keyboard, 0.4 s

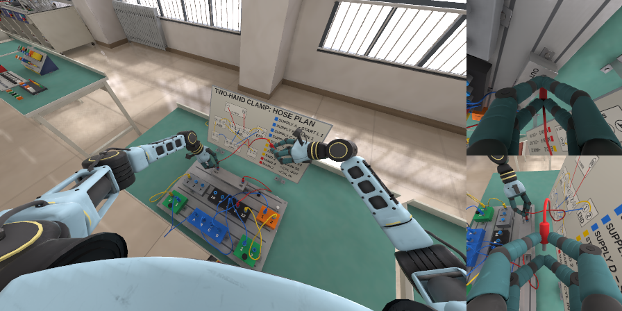R 171 490 382, -66 60 45, 57 0 82, 5, tips 19 -10 130, 19 11 130, -19 5 130, -19 -5 130. L -103 687 450, 43 90 0, 1 -1 100, 0, tips 18 2 130, 19 -7 133, -19 -9 132, -19 7 133. Base. Camera 768, 0 80 59, 100 0 0

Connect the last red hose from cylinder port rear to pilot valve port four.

R> w1 x5 L> f1 thumb -1 16 12 index 0 -24 21 middle 0 -25 20 ring 0 24 21
